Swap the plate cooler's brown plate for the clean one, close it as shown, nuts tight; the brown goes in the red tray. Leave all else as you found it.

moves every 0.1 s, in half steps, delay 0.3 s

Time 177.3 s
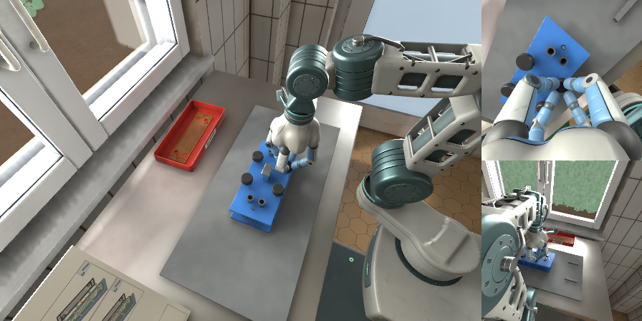C554 R527636346500600500586500449018t500481658i518500657m500519657r482500657e597561329

R500516500499618499500i501500501r499500501e492504470
R500516500499622499500
R500514500499622499500
R500514500499622499500
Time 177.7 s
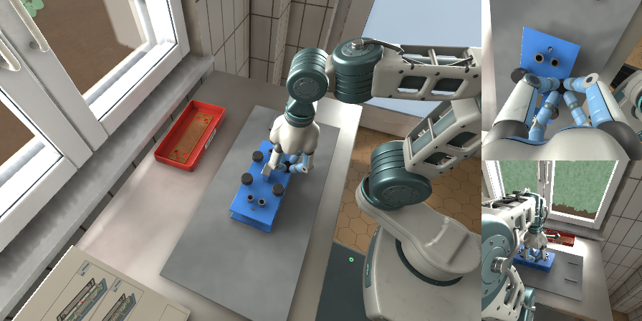C554 R527637346499600500554501416018t500482658i518500657m500519657r482500657e596561327

R500516500500622497500t500499500r499500501
R500516500500622497500i502500501
R500516500499624499500
R500516500500624500500m500501501
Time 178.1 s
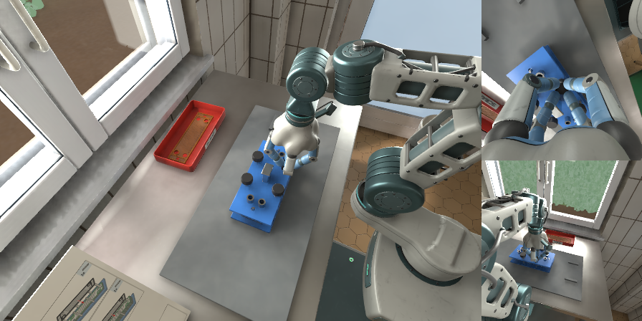C554 R527637346499600500468500405018t500482658i518500657m500519657r482500657e595562321

R500516500499622499500
R500516500499622499500
R500516500499622499500i502500502r498500502
R500516500500622497500
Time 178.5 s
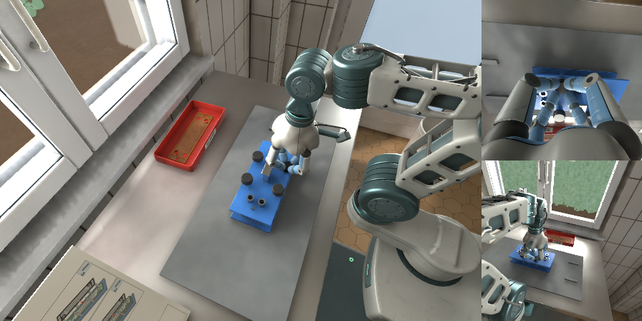C554 R527637345499600500406499466018t500481657i518500657m500519657r482500657e592562314

R499516501499622499500
R499516501499624499500
R500516500499624499500
R500516500499622499500
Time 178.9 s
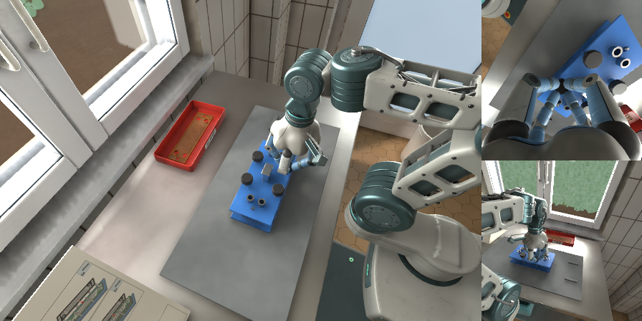C554 R527637345499600500421499561019t500481657i518500657m500518657r482500657e588562306

R500518500500622500500m500501501r497500501
R500518500500622500500
R499518501499622499500t500500501m500501502
R499518501499624499500
